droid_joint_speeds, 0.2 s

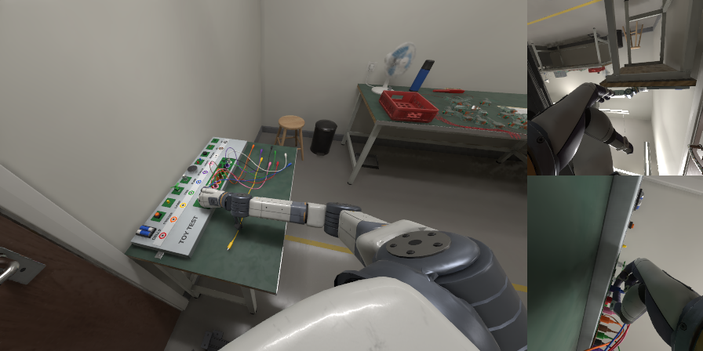R joints 34 30 -59 90 -8 -24 -15, 658 -80 793, 89 -16 -43, 21 98 6, 0, tips 14 37 105, 18 57 109, 6 45 63, -10 43 56, -22 42 51. L joints -41 13 11 53 144 -107 56, 91 278 676, 68 -20 70, -24 85 47, 96, tips 15 12 123, 21 -106 124, 4 -106 125, -13 -107 122, -28 -104 102. Torso joints 661. Base. Head -30 44. Camera 117 -40 1376, 62 -35 -70, -50 -87 0

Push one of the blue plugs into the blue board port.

[0.07, 0.04, -0.03, 0.13, 0.08, -0.12, -0.02, 1.00, 0.000, 0.000, 0.000, 0.000, 0.000, 0.000, 0.000, 0.000, 0.000, 0.000, 0.000, 0.000, 0.000, 0.000, 0.000, 0.00, 0.00, 0.00, -0.02, 0.00, -0.03, -0.02, 0.00, 0.000, 0.000, 0.000, 0.000, 0.000, 0.000, 0.000, 0.000, 0.000, 0.000, 0.000, 0.000, 0.000, 0.000, 0.000, 0.000, 0.000, 0.000, 0.00, 0.00, 0.00]
